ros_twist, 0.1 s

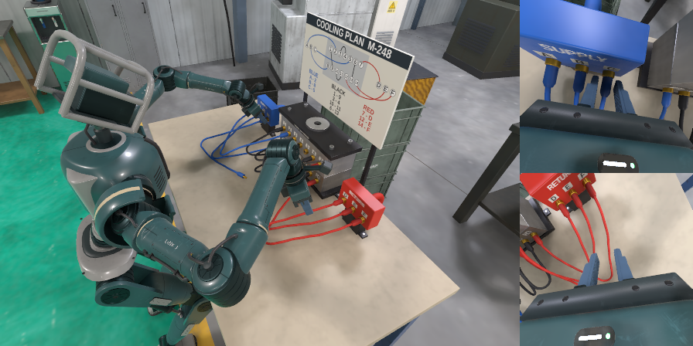R 474 -344 210, 36 -13 -92, -34 -94 0, 28. L 649 272 102, 57 0 -82, -2 -100 -1, 28. Base. Camera 118 -764 808, 33 67 -67, 90 -44 1

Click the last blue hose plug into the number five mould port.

right_twist: {linear: {x: 0.000, y: 0.000, z: 0.000}, angular: {x: 0.00, y: 0.00, z: 0.00}}
right_gripper: {position: 0.028}
left_twist: {linear: {x: -0.040, y: 0.008, z: 0.040}, angular: {x: 0.00, y: 0.00, z: 0.00}}
left_gripper: {position: 0.028}
cmd_vel: {linear: {x: 0.000, y: 0.000}, angular: {z: 0.00}}
